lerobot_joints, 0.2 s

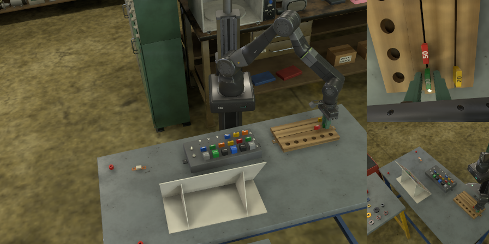R joints -56 52 72 0 56 133, 434 447 39, 0 0 -100, -97 -24 0, 20. Torso joints 501. Base. Camera 1976 -102 1406, -76 -8 -64, -2 100 -9
{"j1.pos": -56.4, "j2.pos": 51.8, "j3.pos": 72.4, "j4.pos": -0.1, "j5.pos": 55.7, "j6.pos": 132.6, "grip.pos": 18, "t1.pos": 501.0, "forward.pos": 0.0, "left.pos": 0.0, "turn_left.pos": 0.0}

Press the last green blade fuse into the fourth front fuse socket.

{"j1.pos": -56.4, "j2.pos": 51.8, "j3.pos": 72.3, "j4.pos": -0.1, "j5.pos": 55.7, "j6.pos": 132.6, "grip.pos": 0, "t1.pos": 501.0, "forward.pos": -0.2, "left.pos": -0.1, "turn_left.pos": 0.0}
